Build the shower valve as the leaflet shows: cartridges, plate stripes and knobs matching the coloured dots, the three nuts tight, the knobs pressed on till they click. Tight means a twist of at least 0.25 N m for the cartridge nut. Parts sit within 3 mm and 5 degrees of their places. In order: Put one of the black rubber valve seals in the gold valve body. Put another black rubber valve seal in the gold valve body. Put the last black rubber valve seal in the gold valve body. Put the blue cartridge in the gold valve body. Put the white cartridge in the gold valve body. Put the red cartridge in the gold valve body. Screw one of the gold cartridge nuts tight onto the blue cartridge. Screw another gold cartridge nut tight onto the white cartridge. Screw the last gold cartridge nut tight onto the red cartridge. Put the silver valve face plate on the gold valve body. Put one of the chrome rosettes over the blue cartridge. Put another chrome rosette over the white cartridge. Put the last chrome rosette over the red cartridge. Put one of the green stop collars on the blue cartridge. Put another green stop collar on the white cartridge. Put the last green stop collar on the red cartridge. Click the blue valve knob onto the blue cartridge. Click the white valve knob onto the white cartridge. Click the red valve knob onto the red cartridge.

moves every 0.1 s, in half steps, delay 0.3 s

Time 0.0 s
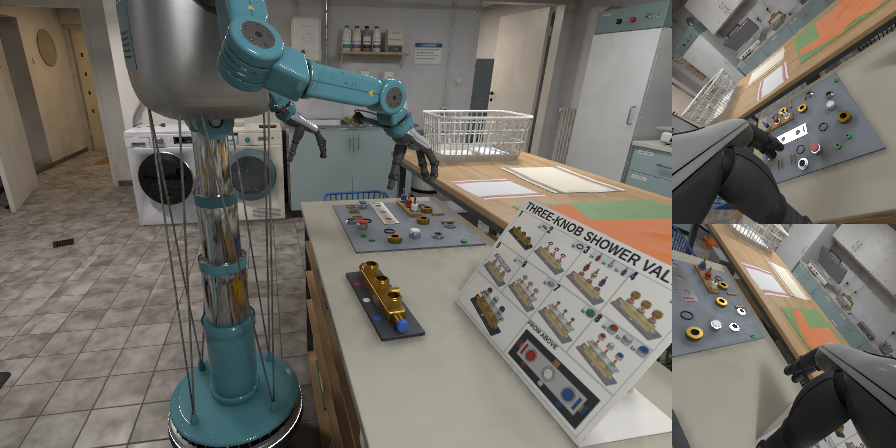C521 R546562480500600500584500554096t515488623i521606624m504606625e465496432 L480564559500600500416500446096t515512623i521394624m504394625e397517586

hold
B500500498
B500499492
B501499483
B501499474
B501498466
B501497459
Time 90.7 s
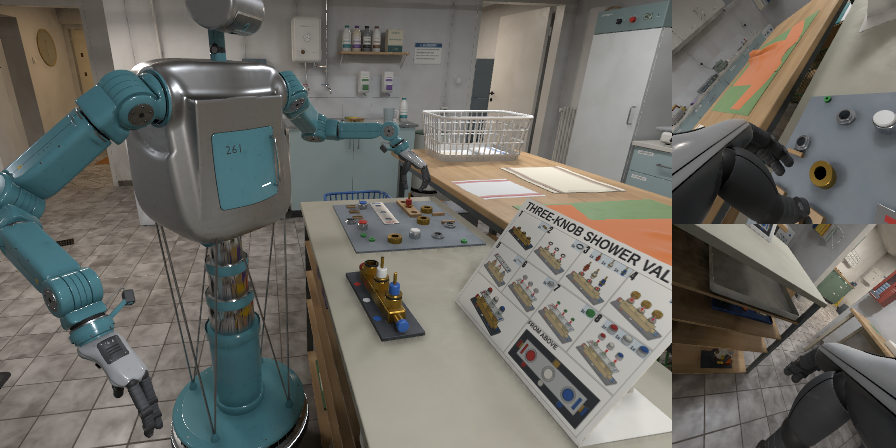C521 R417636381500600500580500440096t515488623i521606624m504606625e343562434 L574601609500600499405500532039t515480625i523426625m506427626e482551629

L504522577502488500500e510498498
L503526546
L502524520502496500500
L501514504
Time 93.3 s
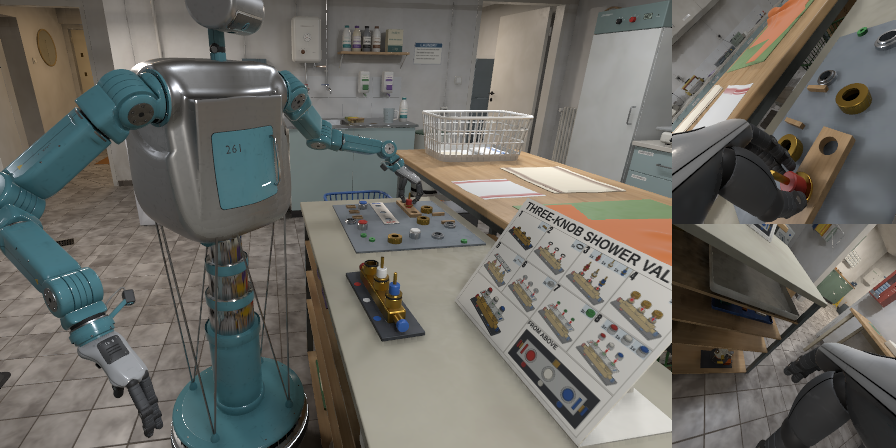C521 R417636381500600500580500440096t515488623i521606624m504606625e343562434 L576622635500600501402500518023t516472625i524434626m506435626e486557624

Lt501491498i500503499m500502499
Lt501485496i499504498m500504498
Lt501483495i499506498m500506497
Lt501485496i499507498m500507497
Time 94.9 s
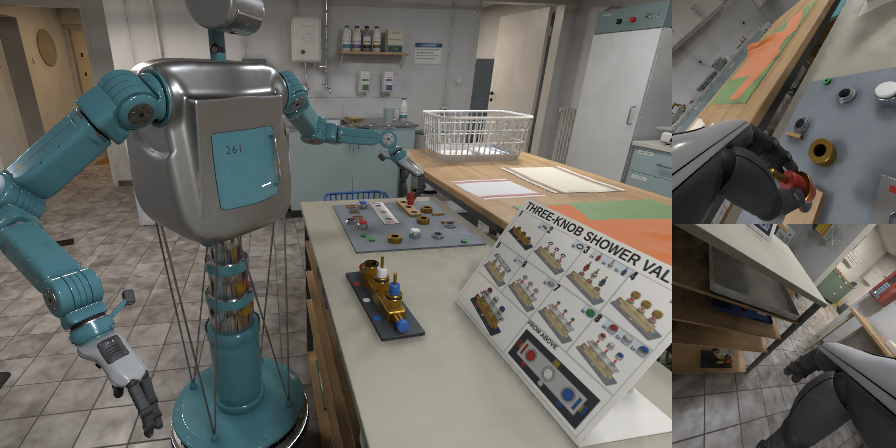C521 R417636381500600500580500440096t515488623i521606624m504606625e343562434 L574609611500600501407500537016t515470624i524438626m506438625e481553628

L475490389498526500500
L473490389500526500500
L471490389500526500500
L469490390498526500500
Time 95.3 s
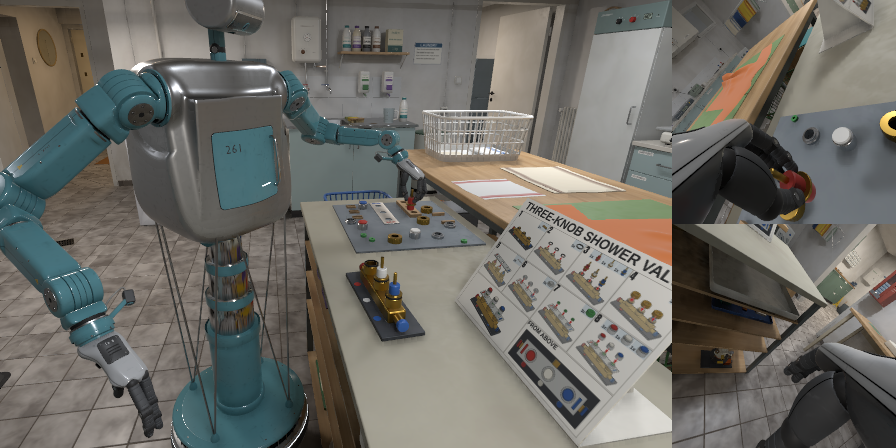C521 R417636381500600500580500440096t515488623i521606624m504606625e343562434 L569606587500600500415500553016t515470624i524438626m506438625e482553628

L467492392498526500500
L465494393498526500500
L463494393498526500500
L461494393498526500500
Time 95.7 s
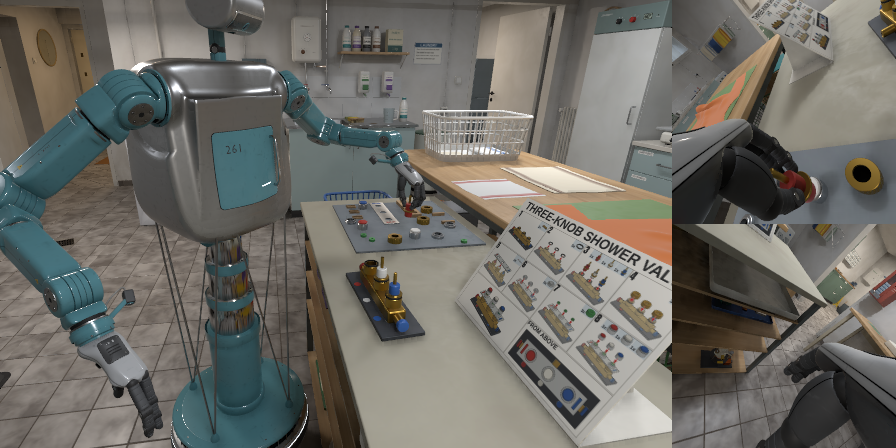C521 R417636381500600500580500440096t515488623i521606624m504606625e343562434 L563604564500600500427500568016t515470624i524438626m506438625e489553626

L458494394498524500500
L456494394500524500500
L454494395498526500500
L454494397498526500500
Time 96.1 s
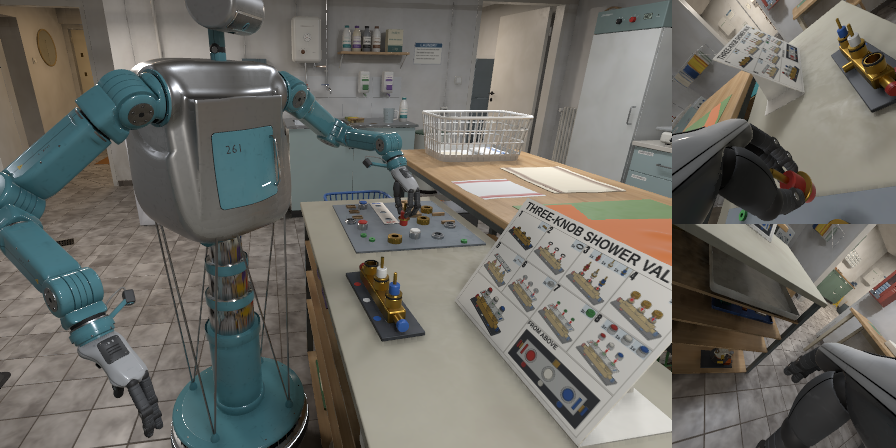C521 R417636381500600500580500440096t515488623i521606624m504606625e343562434 L555603541500600500441500581016t515470624i524438626m506438625e498554621

L452496397498526500500
L450496398500526500500
L446496398500526500500
L444498399498526500500t502486496i498508497
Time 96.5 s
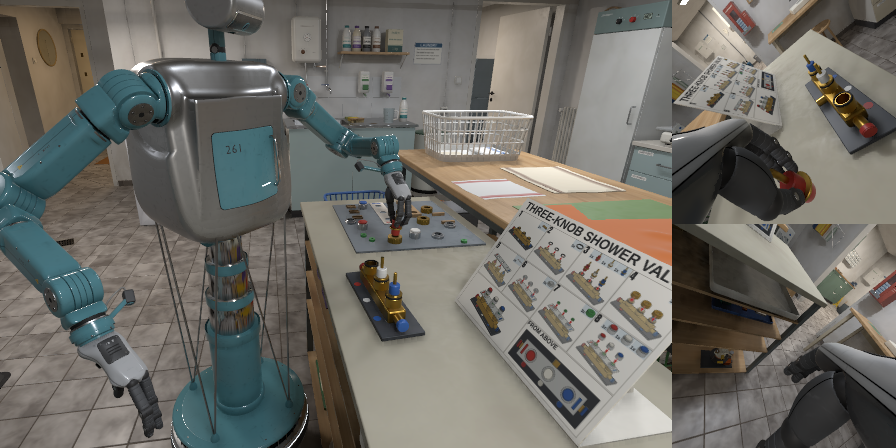C521 R417636381500600500580500440096t515488623i521606624m504606625e343562434 L545602519500600500457500590016t515470624i524438626m506438625e507561609

L445498405498524500500
L449498412498522500500
L456500429498518500500
L468504451500514500500
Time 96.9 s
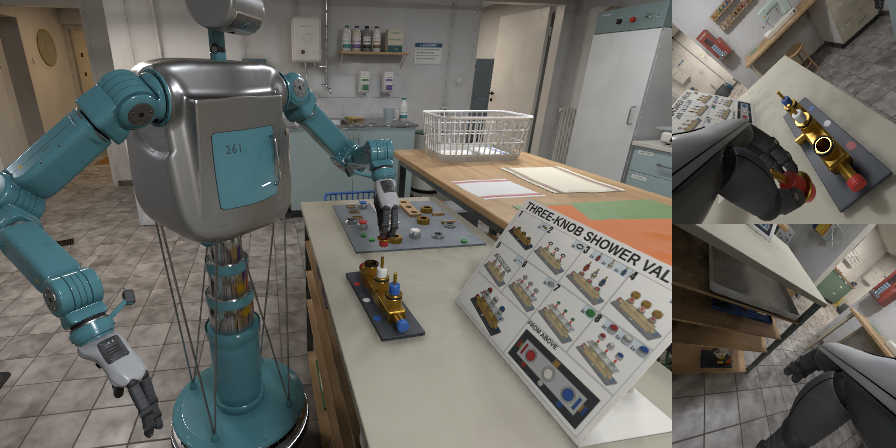C521 R417636381500600500580500440096t515488623i521606624m504606625e343562434 L534602497500600500475500597016t515470624i524439625m506438625e512570591

L483508473500508500500
L494516489
L498518500
hold
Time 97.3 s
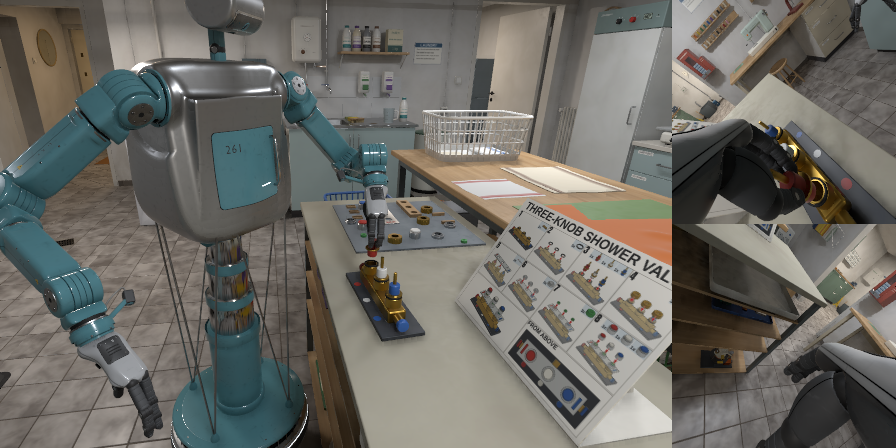C521 R417636381500600500580500440096t515488623i521606624m504606625e343562434 L526602484500600500487500599016t516470624i524438625m506439625e513574577

hold
hold
L502500500
L504502499
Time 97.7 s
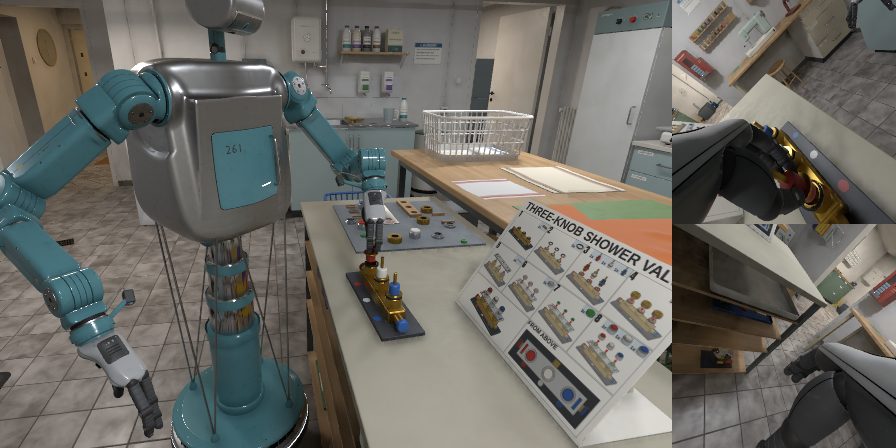C521 R417636381500600500580500440096t515488623i521606624m504606625e343562434 L525605484500600500487500599016t516470624i524438625m506439625e512575576

L504504497
L502506498
L502510500
L500512500
L500512500
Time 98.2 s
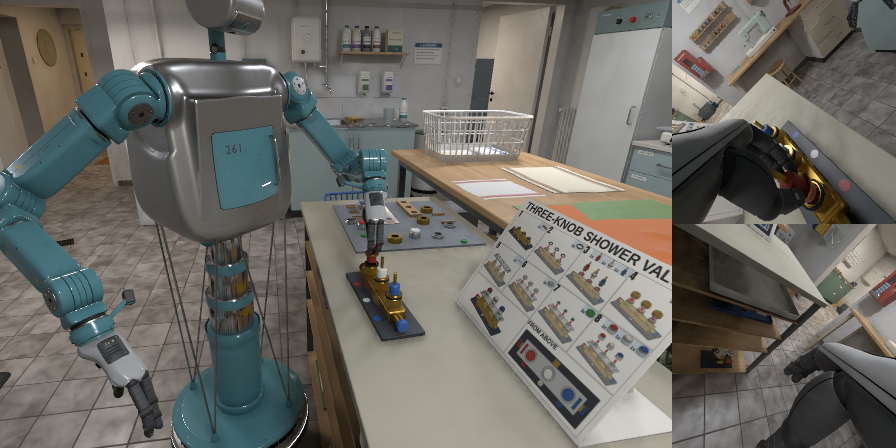C521 R417636381500600500580500440096t515488623i521606624m504606625e343562434 L526606483500600500487500599016t516470624i524438625m506439625e512575576

L498512500
L498512500
L500512500
L500512500
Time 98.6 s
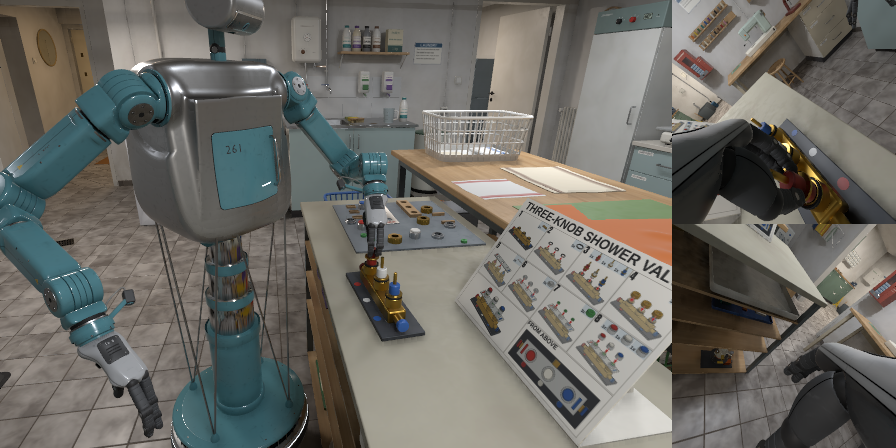C521 R417636381500600500580500440096t515488623i521606624m504606625e343562434 L526608483500600500487500599016t516470624i524438625m506439625e511576576

L500510500
L500510500
Lt500486496i499508498
L500502500
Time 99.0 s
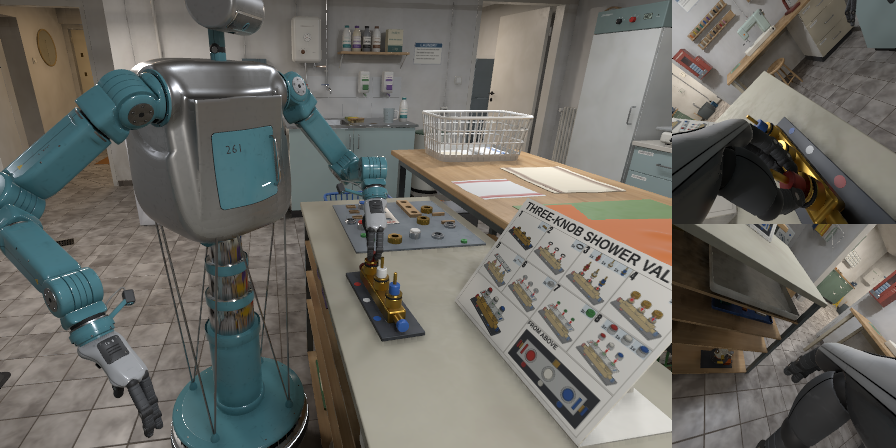C521 R417636381500600500580500440096t515488623i521606624m504606625e343562434 L526610483500600500487500599016t516470624i524438625m506439625e511576576

hold
hold
Lt501491498i499505499m500504499
Lt500499500i500501500m500501500
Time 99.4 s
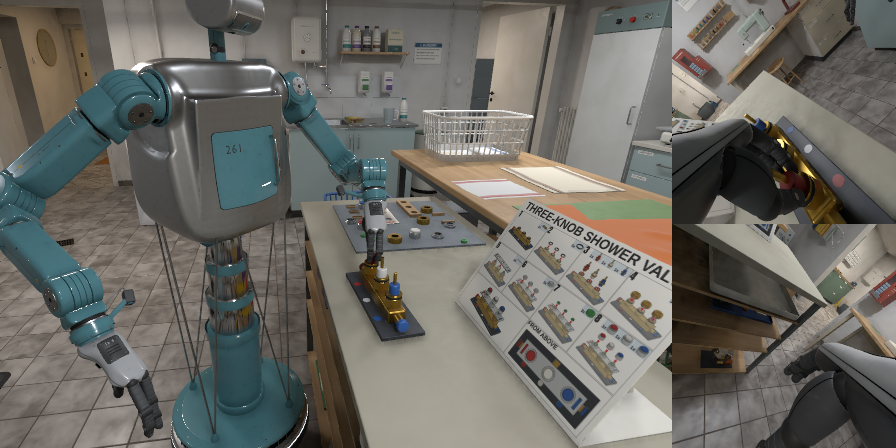C521 R417636381500600500580500440096t515488623i521606624m504606625e343562434 L526612483500600500487500599016t515470624i524439626m506439625e510576577

L500498500t500501500i500499500m500499500
L500496500t500501500i500498500m500498500
L500484500t500501500i500498500m500498500
L500468500t500502500i500497500m500498500
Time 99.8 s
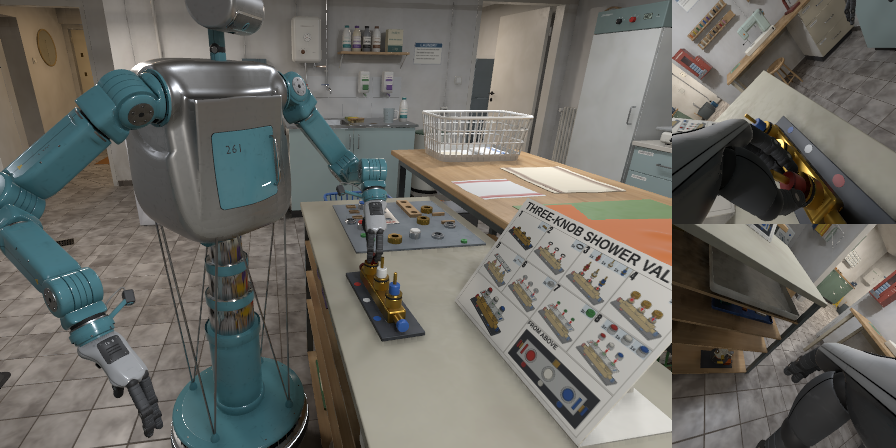C521 R417636381500600500580500440096t515488623i521606624m504606625e343562434 L526612483500600500487500599018t515471625i524438626m506438626e510576577

L500452500t500507499i500492499m500493499e511494492
L502444502t500511500i500488500m500488500
L507456507500498500500t500515500i500484500m500484500
L517476515500494500500t500513500i500486500m500485500
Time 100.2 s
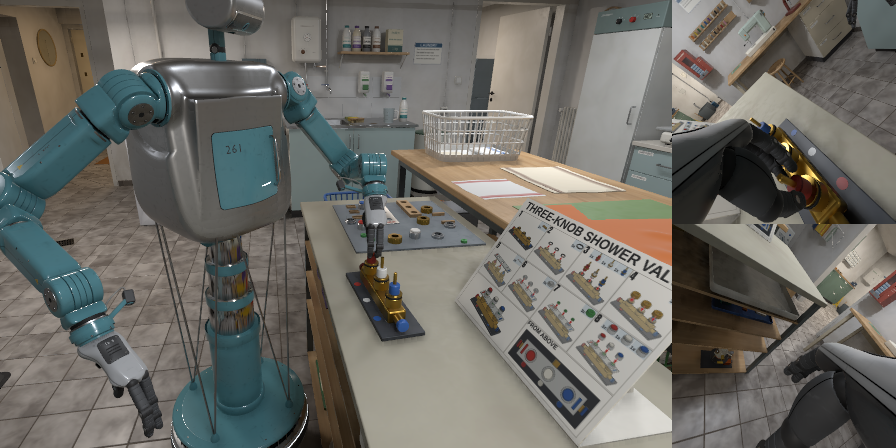C521 R417636381500600500580500440096t515488623i521606624m504606625e343562434 L526607483501600500487500599024t515474625i524435626m506435626e511576576

L533492534500488502500
L549500556500482502500
L561506574500476500500
L563508588500472500500
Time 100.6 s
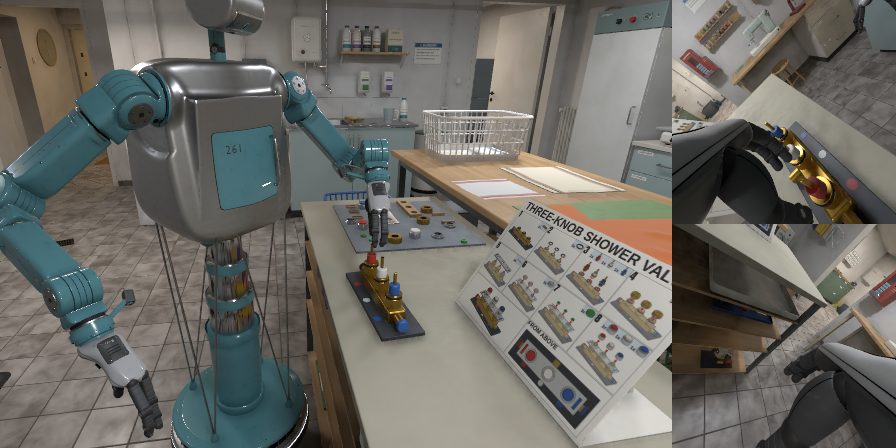C521 R417636381500600500580500440096t515488623i521606624m504606625e343562434 L528599486500600500484501599057t515489625i524417626m506417625e514574576

L561510594500468500500
L554512600500468500500
L544516604500468500500e467470584
L537518607502470500500e460468581
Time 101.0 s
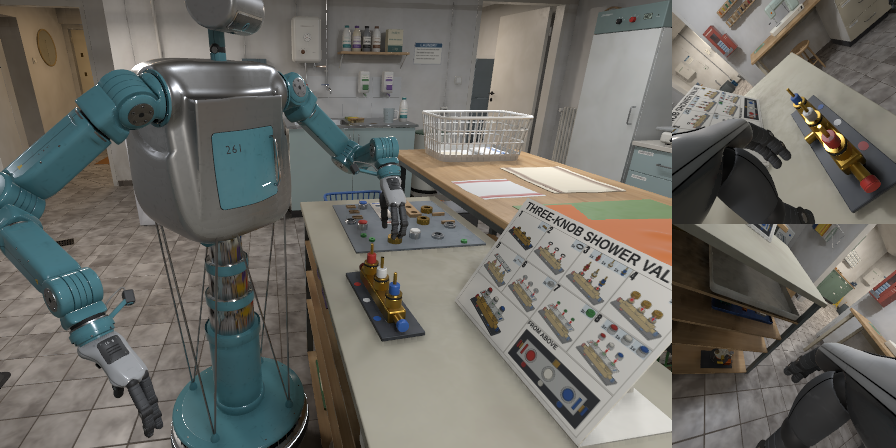C521 R417636381500600500580500440096t515488623i521606624m504606625e343562434 L541600502500600499466501594062t515491624i524415626m506415625e513570590

L527522609502470500500
L517526609502470500500
L506532609502470500500
L501538604500472500500
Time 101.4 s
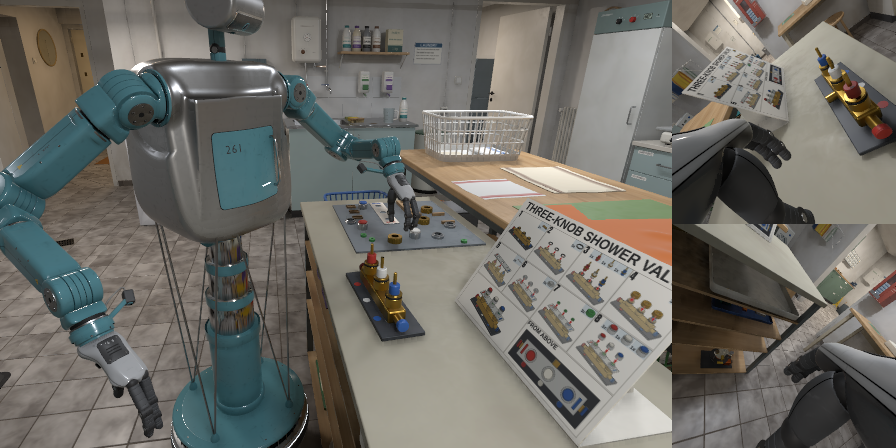C521 R417636381500600500580500440096t515488623i521606624m504606625e343562434 L550604524500600499446500584062t515491624i524415626m506414625e506563607

L497548590500476500500
L493554573502480500500
L494548542
L497536517502496500500
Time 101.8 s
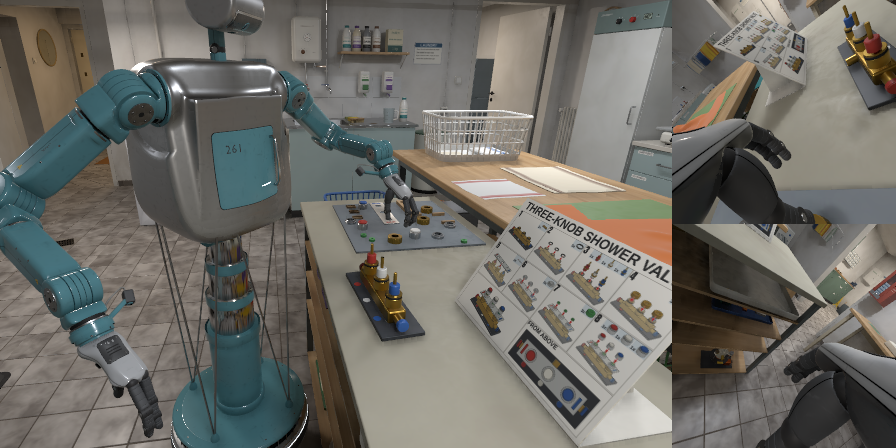C521 R417636381500600500580500440096t515488623i521606624m504606625e343562434 L551611546500600499430501571062t515491624i524415626m506414625e494557622

L498520502
hold
hold
hold
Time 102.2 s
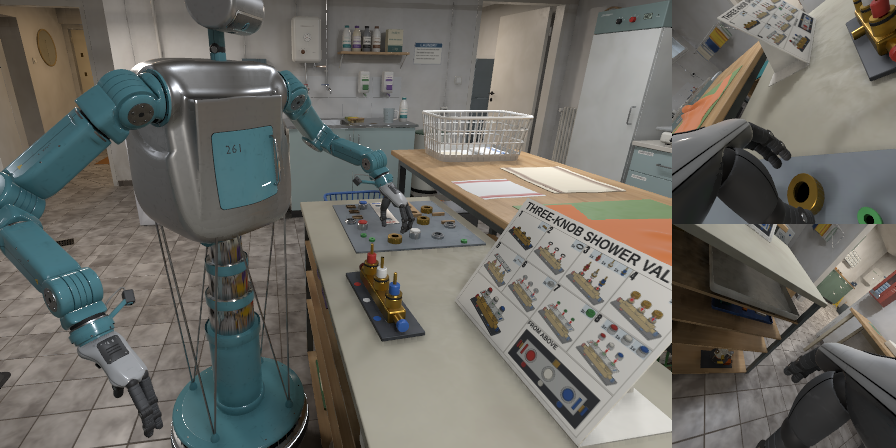C521 R417636381500600500580500440096t515488623i521606624m504606625e343562434 L550620554500600499425500566062t515491624i524415626m506414625e485558624

L502508502
L505518503
L507532503
L509540502
L506534501
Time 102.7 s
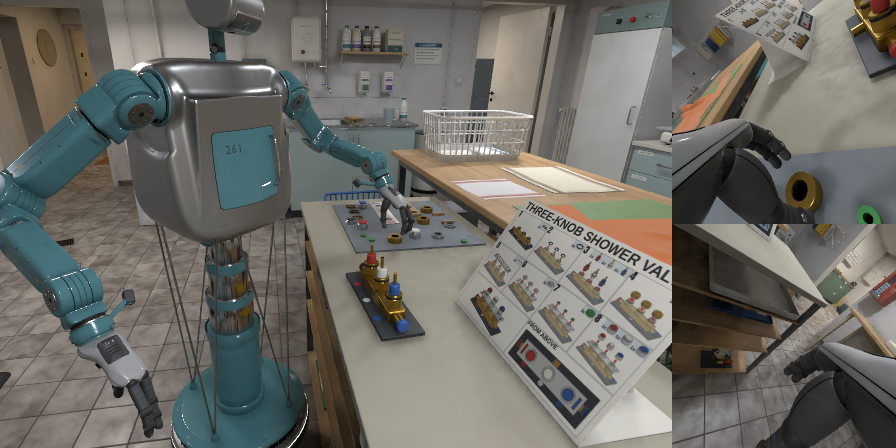C521 R417636381500600500580500440096t515488623i521606624m504606625e343562434 L550621554500600500425500566062t515491624i524415626m506414625e485559624

L502522500
L500512500
hold
hold
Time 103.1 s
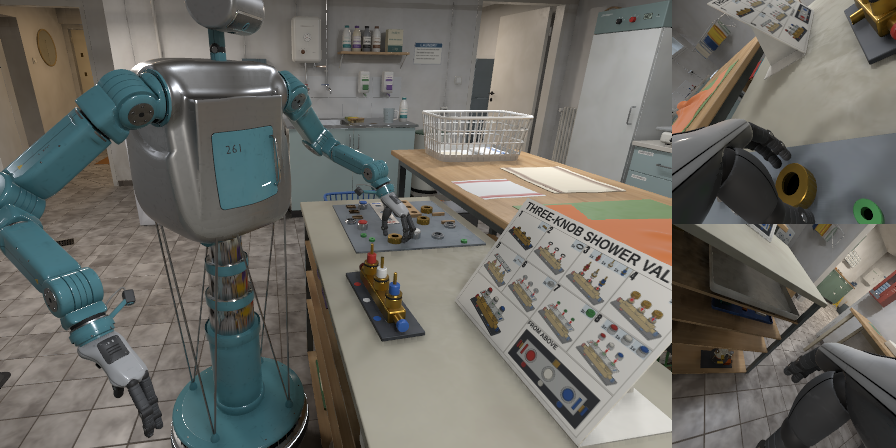C521 R418636381500600500580500440096t515488623i521606624m504606625e343562434 L552628555500600500425500566062t515491624i524415626m506414625e485561621

hold
Lt500494500i500505500m500505500
hold
Li500505500m500505500
Lt500496500i500505500m500505500
Lt500496500i500505500m500505500
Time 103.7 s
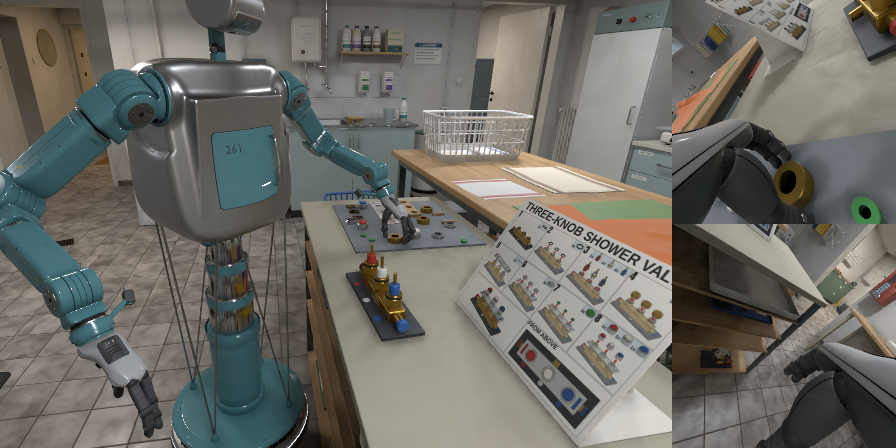C521 R417636381500600500580500440096t515488623i521606624m504606625e343562434 L552629555500600500425500566061t515491624i524415626m506415625e485562621

Lt500496500i500506500m500505500
Lt500501500i500506500m500505500
Li500506500m500505500
Lt500497500i499502500m500501500
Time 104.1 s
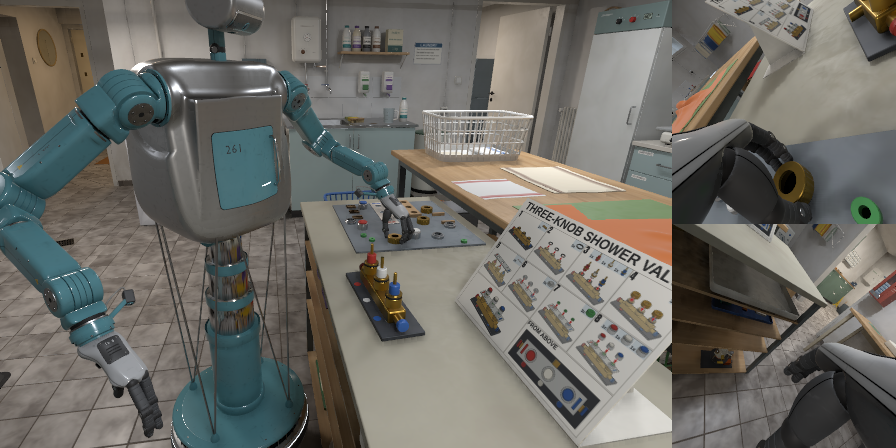C521 R417636381500600500580500440096t515488623i521606624m504606625e343562434 L552629555500600500425500566047t515485624i524423626m506423625e485562621

Lt501489499i499502499m500501499
Lt502482497i499505498m500504498
Lt502482497i499507498m500506498
L500492500i499510498m500508498
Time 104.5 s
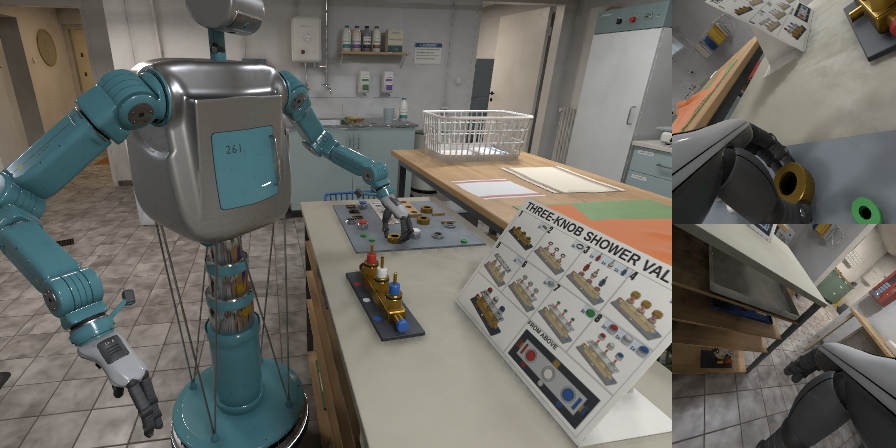C521 R417636381500600500580500440096t515488623i521606624m504606625e343562434 L552629555500600500425500566043t515484625i524427626m506426625e485562621

L500480500t501484497
L499462494
L497438482
L494426458500498500500
L489428431500496502500
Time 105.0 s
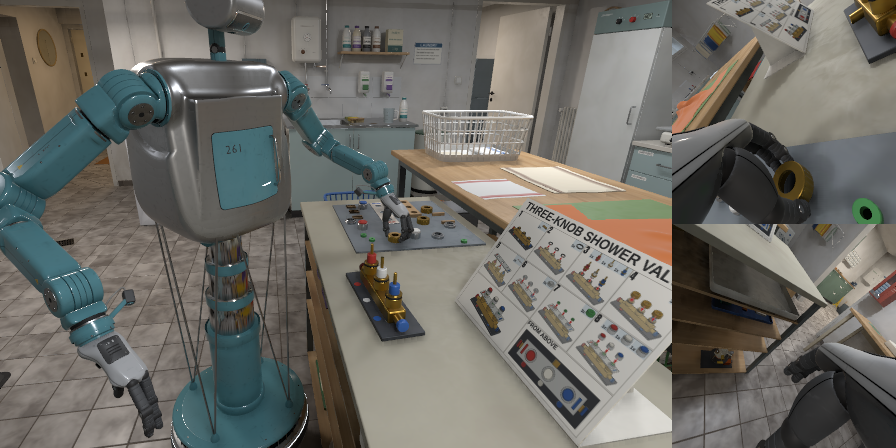C521 R417636381500600500580500440096t515488623i521606624m504606625e343562434 L552627555500600500425500566040t515482624i524427625m506426625e485561622

L488438413500494500500
L485448401500494500500
L485458397500494500500
L484464395500496500500
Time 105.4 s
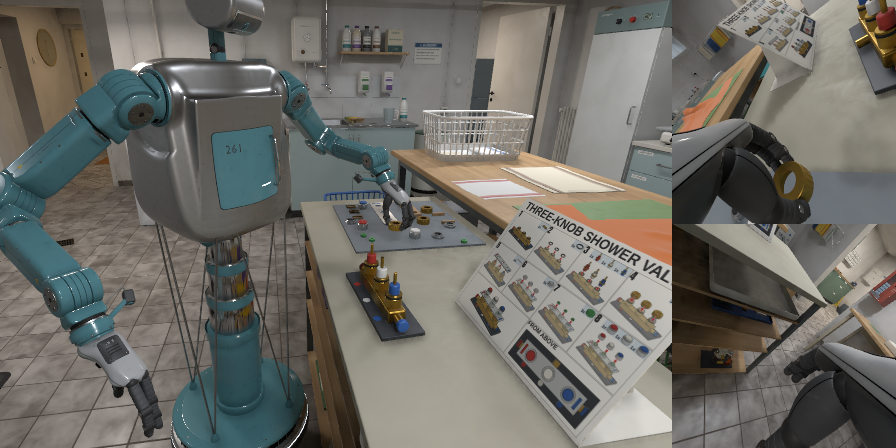C521 R417636381500600500580500440096t515488623i521606624m504606625e343562434 L551615549500600500424500565040t515482624i524427625m506426625e489561620

L483470391500496500500
L483472391500494500500
L483476391498494500500
L483480389498496500500
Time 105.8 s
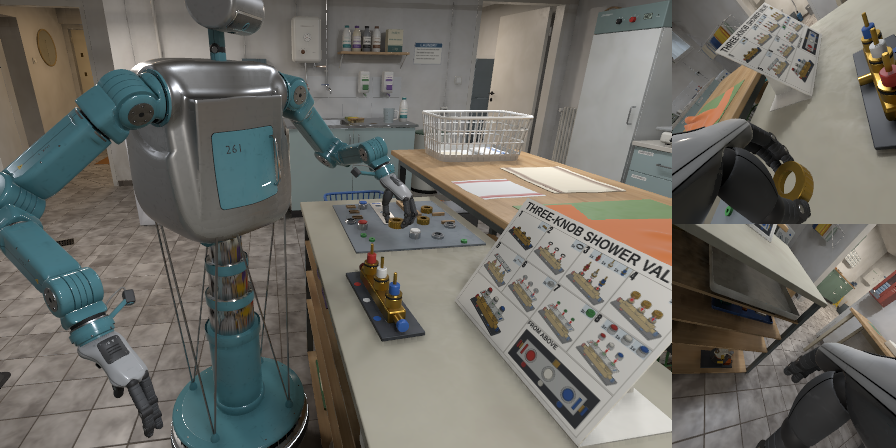C521 R417636381500600500580500440096t515488623i521606624m504606625e343562434 L547604525500600500421500561040t515482624i524427625m506426625e498571605

L481482390500496500500
L483482389500494500500
L483486389500494500500
L481488390500494498500
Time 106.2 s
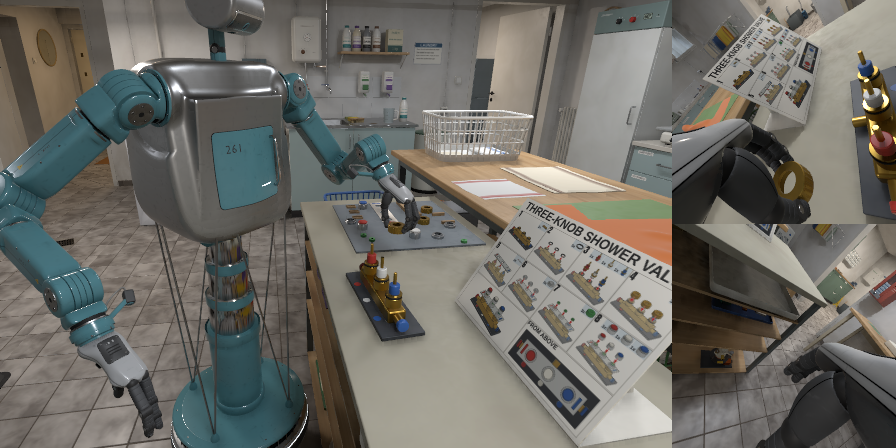C521 R417636381500600500580500440096t515488623i521606624m504606625e343562434 L544599502500600500419500558040t515482624i524427625m506426625e505579581

L481490390498494498500
L481492390498494500500e512470404
L483496391498494500500e526454414
L486498395500494500500e514456414
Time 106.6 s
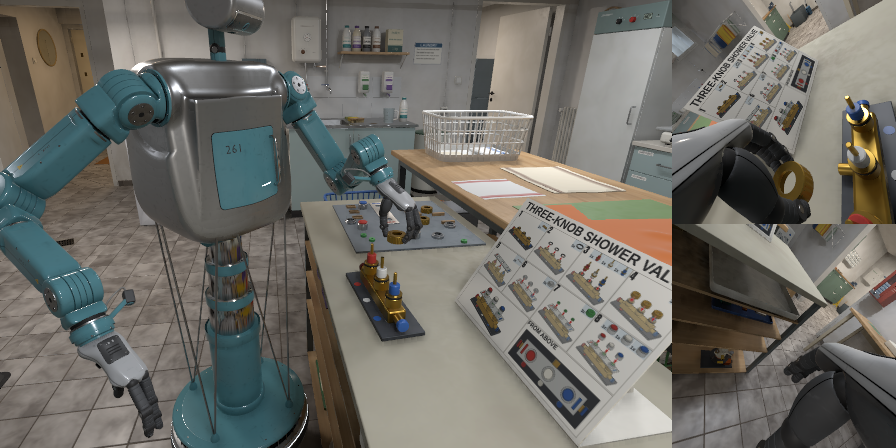C521 R417636381500600500580500440096t515488623i521606624m504606625e343562434 L540596478500600501416500554040t515482624i524427625m506426625e507580556

L487502409498496500500e493466420
L486506427498498500500
L491518455498498498500
L499536482
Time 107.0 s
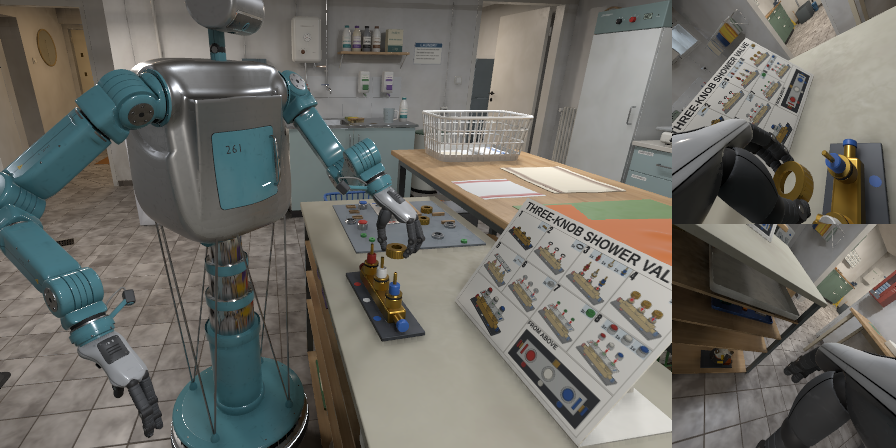C521 R418636381500600500580500440096t515488623i521606624m504606625e343562434 L537596455500600501414499550040t515482624i524427625m506426625e509572536

L502544498
L500540500
L500526500
hold
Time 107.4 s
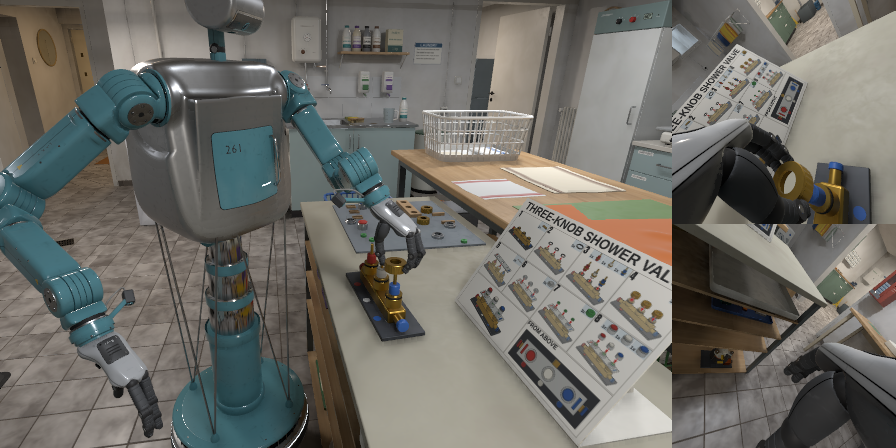C521 R417636381500600500580500440096t515488623i521606624m504606625e343562434 L535599444500600500413500549040t515482624i524427625m506426625e506569527

hold
hold
L500500500
hold
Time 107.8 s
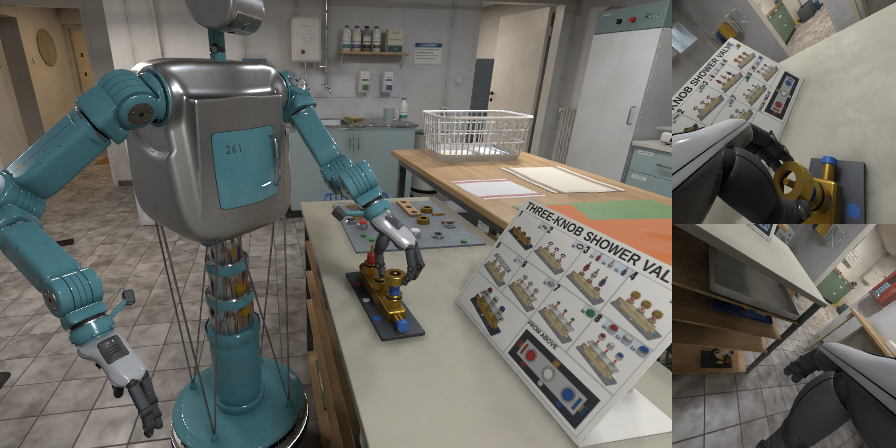C521 R417636381500600500580500440096t515488623i521606624m504606625e343562434 L535605444500600500413500549040t515482624i524427625m506426625e505571528

L500504502
L500508502
L500510500
L500510500t500484497i499509499
L500512500
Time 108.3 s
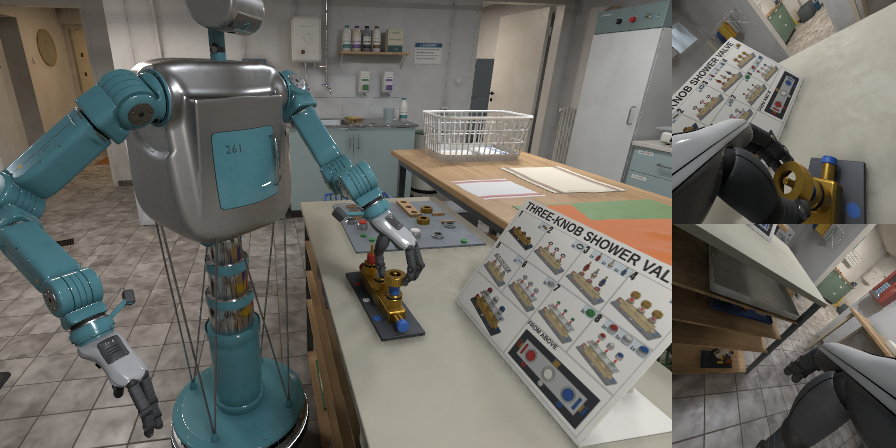C521 R417636381500600500580500440096t515488623i521606624m504606625e343562434 L535606445500600500413500549040t515482624i524427625m506426625e505571529

L500512500
L500512500
L498510500
L498510500
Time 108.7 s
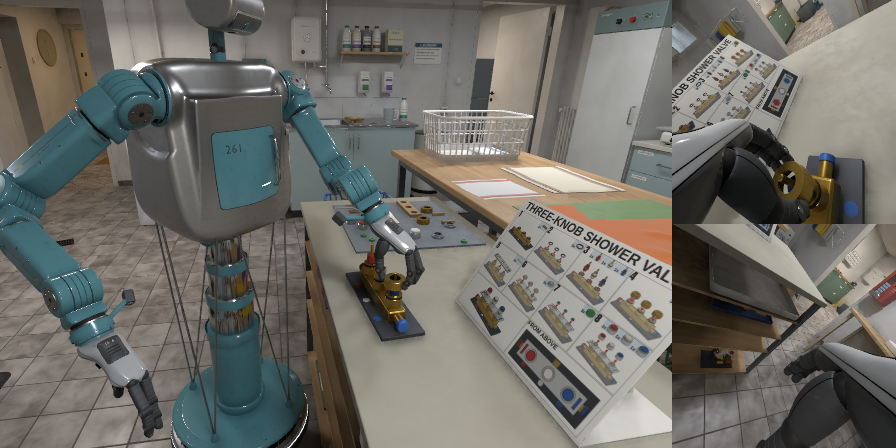C521 R417636381500600500580500440096t515488623i521606624m504606625e343562434 L535608445500600500413500549040t514482624i524427626m506426625e504572529

L500512500
L500512500
L500510500
L500510500
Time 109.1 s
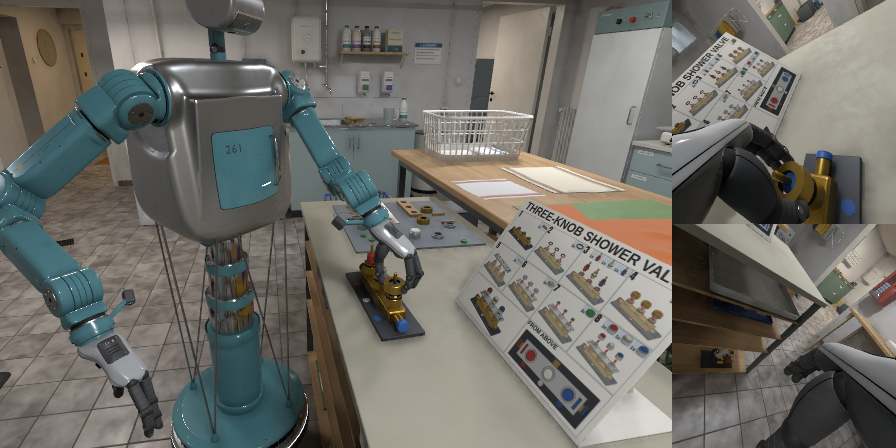C521 R417636381500600500580500440096t515488623i521606624m504606625e343562434 L535611445500600500413500549040t514482624i524427626m506426625e504572529

L500512500
L500512500
L500510500
L500510500
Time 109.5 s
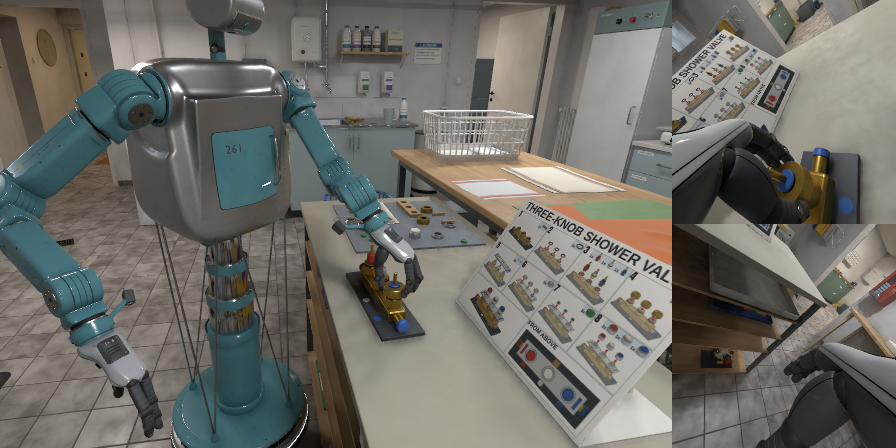C521 R417636381500600500580500440096t515488623i521606624m504606625e343562434 L535613445500600500413500549040t514482624i524427626m506426625e503573529

L500508500
Lt502484497
hold
hold
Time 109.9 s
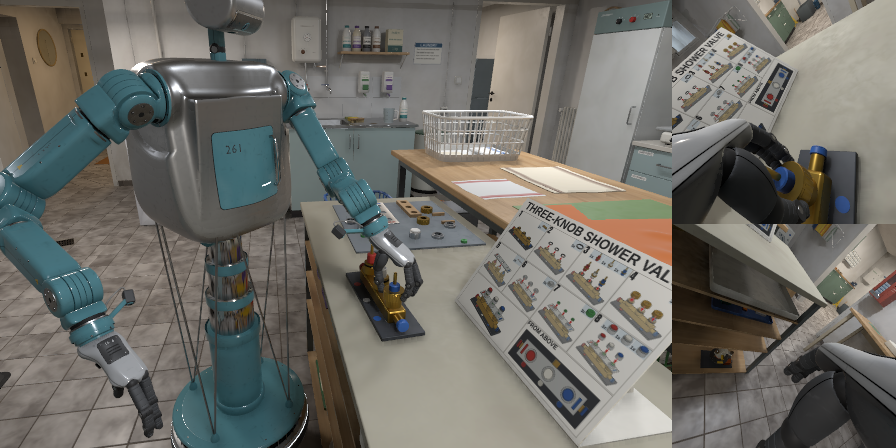C521 R417636381500600500580500440096t515488623i521606624m504606625e343562434 L535615444500600500413501549040t514482624i524427626m506426625e503573529

L516504507502500502500t502488499i499506499m500505499
L530502511t501497500i500502500m500502500
L551502511t499500500i500499500m500499500
L564502504t497498499i500497500m500496500
L558502485t499494499i500496500m500495500
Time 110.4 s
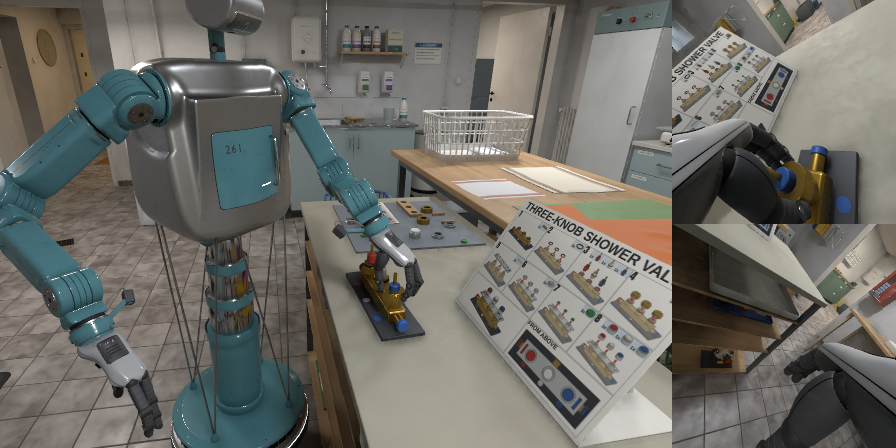C521 R417636381500600500580500440096t515488623i521606624m504606625e343562434 L536615445500600500413500549042t516485625i524428626m506428625e503573529

L544502465t503495500i500496500m500496500e515462461
L522498453t505500500i500492500m500494500e510456453
L503498451t507508501i500488500m500489501e503456451
L484500456t508513501i499488500m500489501e496466460
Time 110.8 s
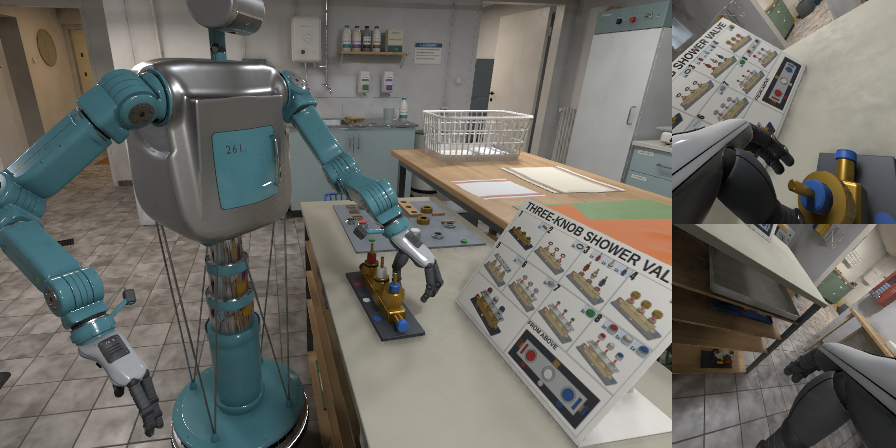C521 R418636381500600500580500440096t515488623i521606624m504606625e343562434 L546616445499600501413499549049t510490624i524426626m506425625e506569528

L469500467t510515501m500492500e495480474
L457502488t510517500e500498498
L455506511t507520498e508514519
L468506533t499519498e513524538
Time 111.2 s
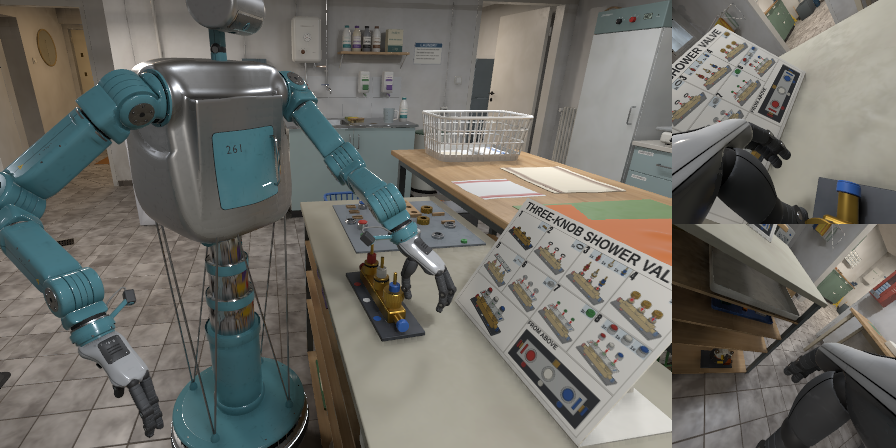C521 R418636381500600500580500440096t515488623i521606624m504606625e343562434 L549615435500600501413500550058t511486625i524412626m507413626e508561519

L486504543t495514498
L506502542t494507498
L522504539t493500499
L533502524t492495500
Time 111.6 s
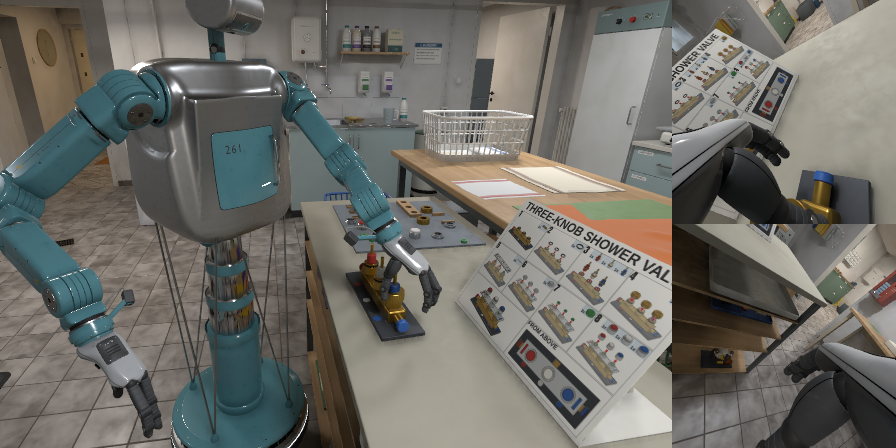C521 R417636381500600500580500440096t515488623i521606624m504606625e343562434 L541616437500600500413500549079t525504624i524411626m507410625e509562521

L545500510t492492501
L545500489t493488501
L535500471t499486501
L512498457t503489501
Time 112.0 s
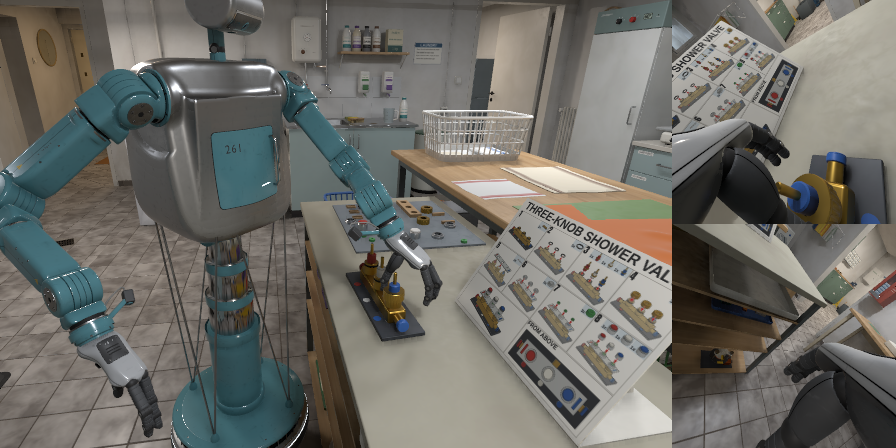C521 R417636381500600500580500440096t515488623i521606624m504606625e343562434 L544616444499600501413499549085t517511622i524411626m507410625e512565528

L493498454t506493501e487468452
L475498462t509497501e489474463
L463500475t510502501e492488481
L454502494t510507501e503502504
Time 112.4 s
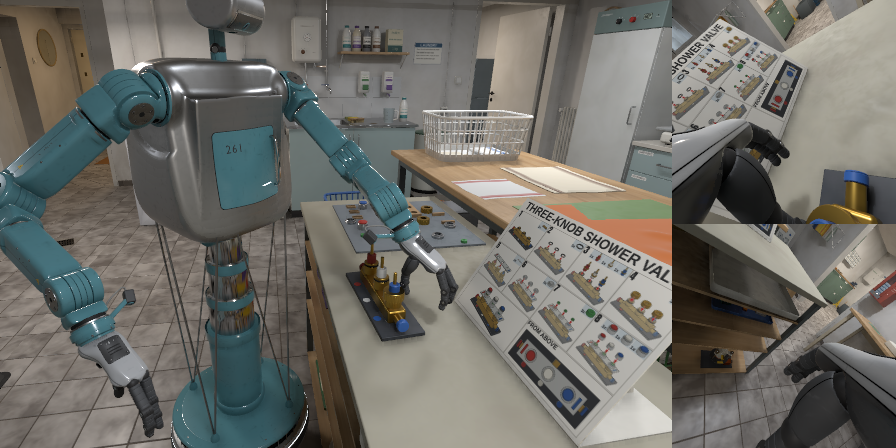C521 R418636381500600500580500440096t515488623i521606624m504606625e343562434 L551616439500600501413499549068t507494623i523411626m507410625e512560523

L454506515t507513501e511516524
L470508536t502516500
L489508547t496516500
L511504545t493512499
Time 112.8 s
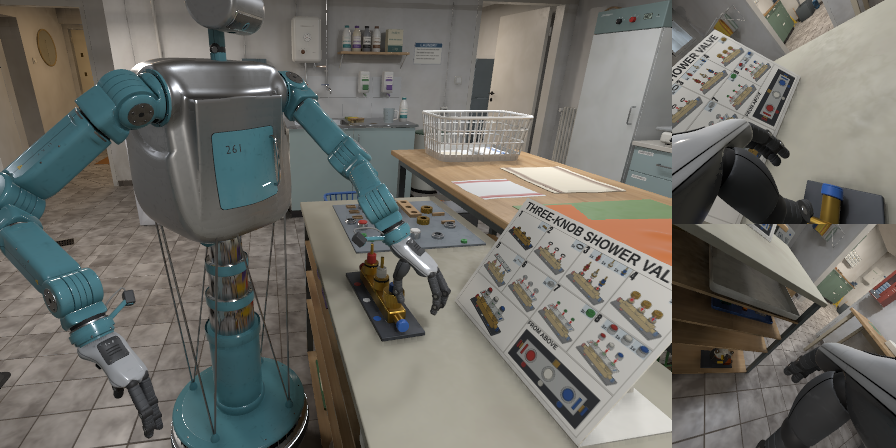C521 R417636381500600500580500440096t515488623i521606624m504606625e343562434 L544615434500600500413500550059t521484624i523411626m507410625e511557518

L528504539t489506500
L541502525t488498500
L550502507t489493501
L548500485t491487501
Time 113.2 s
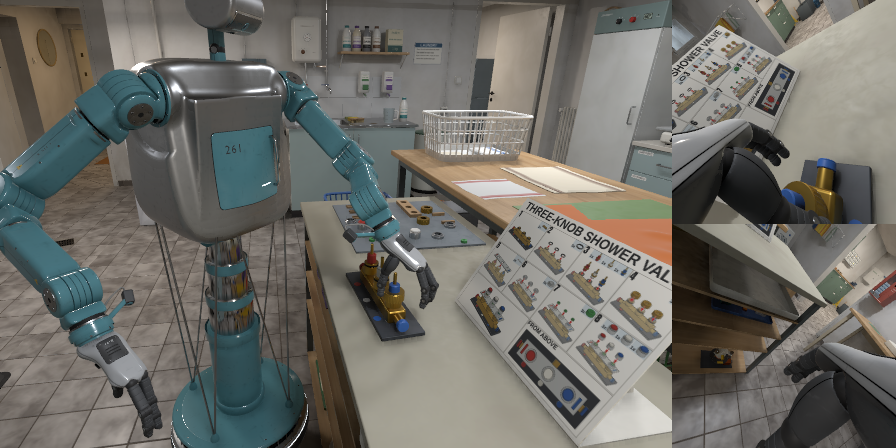C521 R417636381500600500580500440096t515488623i521606624m504606625e343562434 L541616441500600500413500549081t526507623i523411626m507410625e514561526

L530500466t498487501
L508498458t503489501
L488498458t507492501
L471500465t509496501e481484465
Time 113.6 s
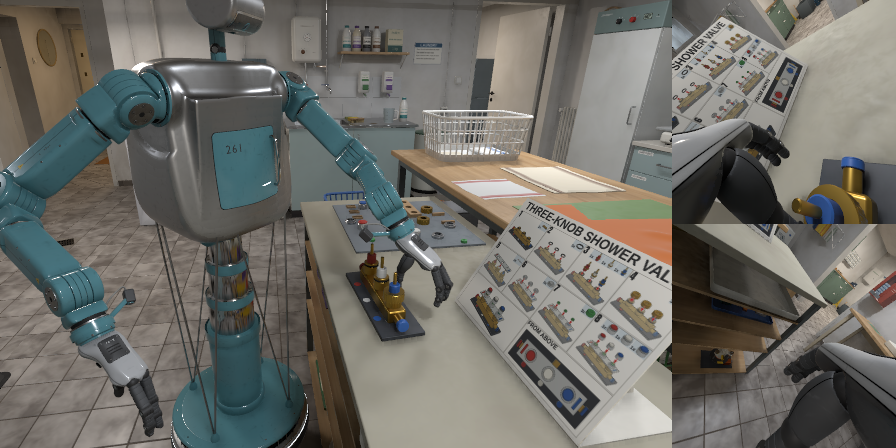C521 R418636381500600500580500440096t515488623i521606624m504606625e343562434 L549617443500600501413499549080t509505623i523411626m507410625e516559527

L459502477t510502501e493490483
L455504500t510508501
L457506520t508513500
L471508538t502518500
